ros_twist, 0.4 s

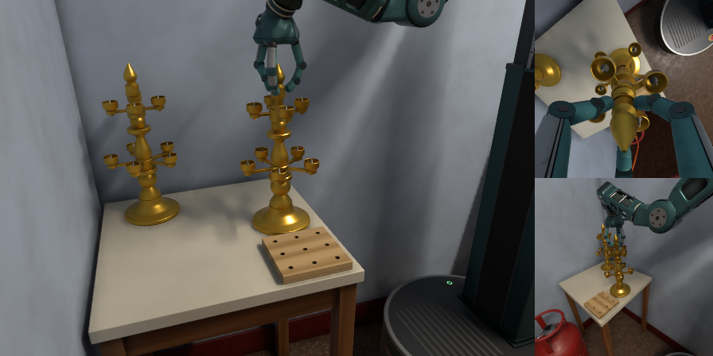R 610 -62 1062, -1 0 -100, -48 88 0, 31, tips 0 -24 150, 20 12 151, -21 12 151. Base. Camera 893 815 1252, -25 -88 -41, -96 29 -3

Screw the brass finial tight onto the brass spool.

twist: {linear: {x: 0.000, y: 0.002, z: 0.000}, angular: {x: 0.00, y: 0.00, z: 1.50}}
gripper: {position: 0.034}
thumb: {thumb_x: 0.000, thumb_y: 0.000, thumb_z: 0.000}
index: {index_x: 0.005, index_y: 0.003, index_z: 0.002}
middle: {middle_x: -0.006, middle_y: 0.002, middle_z: 0.002}
cmd_vel: {linear: {x: 0.000, y: 0.000}, angular: {z: 0.000}}
